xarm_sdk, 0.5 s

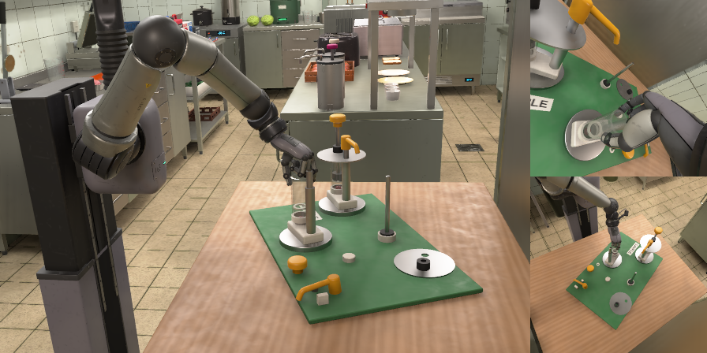R 454 -20 143, -1 0 -100, 96 -26 -1, 21, tips 11 16 104, 13 61 105, 5 37 53, -8 36 47. Base. Camera 598 -1201 583, -17 93 -34, 98 17 -5
arm.set_servo_cartesian([454.0, -20.0, 142.9, -179.6, -0.2, 74.8])
arm.set_gripper_position(219)
arm.move_thumb(11.3, 16.0, 104.2)
arm.move_index(13.1, 61.3, 104.9)
arm.move_middle(5.4, 37.4, 52.9)
arm.move_ring(-8.3, 36.0, 46.8)
base.move(0.0, 0.0, 0.0)

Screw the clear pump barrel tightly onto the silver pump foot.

arm.set_servo_cartesian([453.2, -21.5, 140.2, -179.8, 0.0, 5.9])
arm.set_gripper_position(57)
arm.move_thumb(13.1, 31.2, 101.2)
arm.move_index(15.0, 46.8, 101.9)
arm.move_middle(5.4, 36.9, 53.6)
arm.move_ring(-8.2, 35.6, 47.1)
